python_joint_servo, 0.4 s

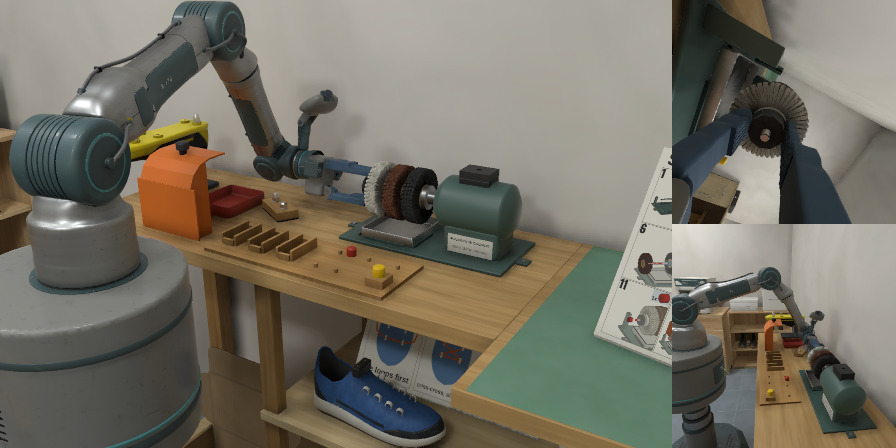R joints -18 65 84 -80 96 -130, 641 -59 107, 11 -99 0, 19 3 98, 41. Torso joints 161. Base. Camera -480 -954 569, 70 62 -37, 65 -76 -3
arm.servo_j([-0.311, 1.141, 1.472, -1.402, 1.673, -2.277])
arm.gripper.move(0.041)
torso.move(0.161)
base.move(0.000, 0.000, 0.000)

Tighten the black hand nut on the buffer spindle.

arm.servo_j([-0.314, 1.131, 1.491, -1.397, 1.669, -2.061])
arm.gripper.move(0.035)
